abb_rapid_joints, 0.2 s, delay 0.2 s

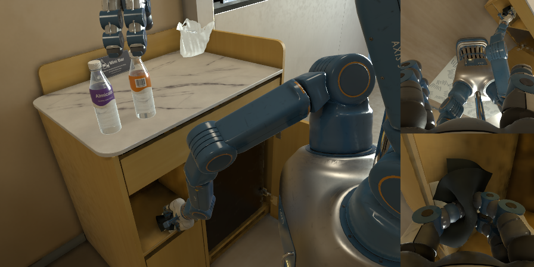R joints -12 108 -44 82 -142 33 -139, 517 -307 402, 55 -47 -69, 42 -56 71, 5, tips 0 -13 112, 14 15 115, -19 14 115. L joints -50 24 -26 63 -9 103 113, 444 56 1149, 0 0 -100, -1 -100 0, 115, tips 0 72 116, 15 -71 117, -15 -71 117. Torso joints 17. Camera 331 531 1247, 6 -86 -51, -100 -3 -8
T_ROB_R: MoveAbsJ [-12.2,108.4,-44.1,82.1,-142.1,32.8,-139.3], vmax, fine, tool0;
T_ROB_R: g_MoveTo 4.6;
T_ROB_R: Set_thumb [0.0,-13.0,112.0];
T_ROB_R: Set_index [14.3,14.6,115.2];
T_ROB_R: Set_middle [-19.5,14.0,114.7];
T_ROB_L: MoveAbsJ [-49.7,23.5,-25.9,63.0,-8.7,102.7,113.1], vmax, fine, tool0;
T_ROB_L: g_MoveTo 114.6;
T_ROB_L: Set_thumb [0.0,72.0,115.6];
T_ROB_L: Set_index [15.2,-70.6,117.3];
T_ROB_L: Set_middle [-15.2,-70.6,117.3];
Set_torso [17.2];

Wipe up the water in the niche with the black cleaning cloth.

T_ROB_R: MoveAbsJ [-5.9,110.5,-50.8,71.3,-138.5,27.9,-142.4], vmax, fine, tool0;
T_ROB_R: g_MoveTo 0.0;
T_ROB_R: Set_thumb [0.0,-3.7,105.9];
T_ROB_R: Set_index [15.4,4.4,109.1];
T_ROB_R: Set_middle [-15.2,5.4,109.0];
T_ROB_L: MoveAbsJ [-49.6,23.8,-25.9,62.7,-8.6,102.9,113.1], vmax, fine, tool0;
